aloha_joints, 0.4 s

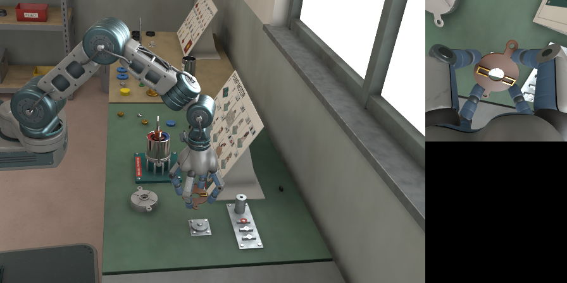R joints 68 -48 37 94 0 49 12, 525 -301 99, 0 0 -100, 85 -53 0, 71, tips 0 -45 157, 45 0 157, 0 45 157, -45 0 157. Torso joints 580. Base. Camera 242 -1373 919, 25 83 -50, 97 -24 8
[1.182, -0.834, 0.646, 1.635, 0.003, 0.856, 0.205, 0.44, 0.000, -0.045, 0.157, 0.045, 0.000, 0.157, 0.000, 0.045, 0.157, -0.045, 0.000, 0.157, 0.580, 0.000, 0.000, 0.000]

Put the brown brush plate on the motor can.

[1.164, -1.003, 0.415, 1.825, -0.005, 0.905, 0.360, 0.35, 0.000, -0.037, 0.156, 0.034, 0.000, 0.154, 0.000, 0.034, 0.154, -0.033, 0.000, 0.155, 0.580, 0.000, 0.000, 0.000]
